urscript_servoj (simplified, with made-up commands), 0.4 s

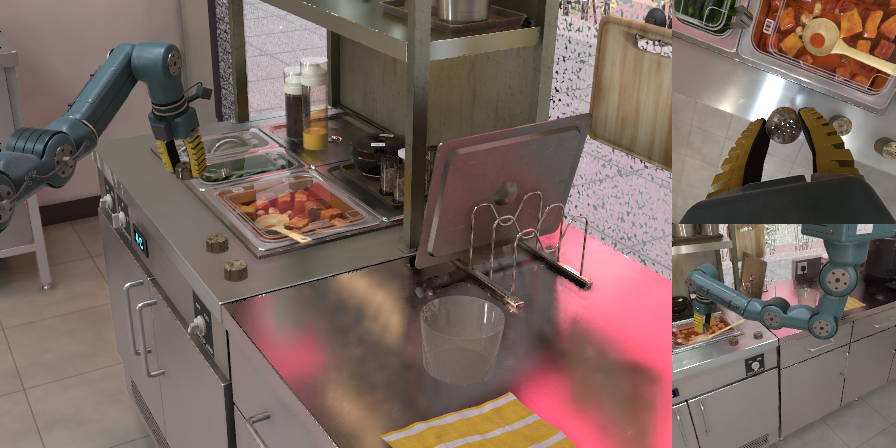R joints -43 12 68 34 -2 -100 7, 432 308 122, 19 14 -97, 58 -82 0, 39. Torso joints 299. Base. Camera -55 -1261 753, 42 81 -42, 89 -46 -1
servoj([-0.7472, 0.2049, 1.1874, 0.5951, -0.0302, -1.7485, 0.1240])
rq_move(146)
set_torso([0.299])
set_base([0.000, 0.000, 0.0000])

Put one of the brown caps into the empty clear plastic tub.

servoj([-0.7455, 0.2026, 1.1887, 0.5965, -0.0305, -1.7490, 0.1223])
rq_move(173)
set_base([0.000, -0.023, -0.0639])
